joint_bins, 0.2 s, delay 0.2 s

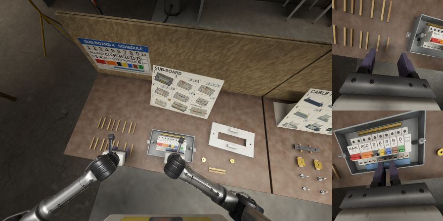R joints -5 17 -57 117 -15 -92 67, 258 -46 125, 37 -6 -93, -17 -99 0, 13. L joints -18 46 -35 135 5 -73 47, 265 234 177, 42 -6 -91, -14 -99 0, 56. Torso joints 648. Base. Head 0 69. Camera 216 0 891, 36 0 -93, 0 -100 0

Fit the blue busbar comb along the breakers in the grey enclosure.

128 128 128 128 128 128 128 1 128 128 128 128 128 128 128 152 128 128 128 128 128 128
